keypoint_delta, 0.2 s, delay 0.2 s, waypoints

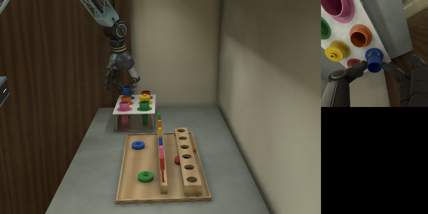R -166 430 1515, 11 98 18, -84 0 54, 34, tips 0 -30 175, 30 95 176, 0 28 178, -30 95 176. Camera 570, -1 33 94, 100 2 0

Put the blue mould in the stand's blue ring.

R500525499489499508512500493t500501500i500501500m500498500r500500500
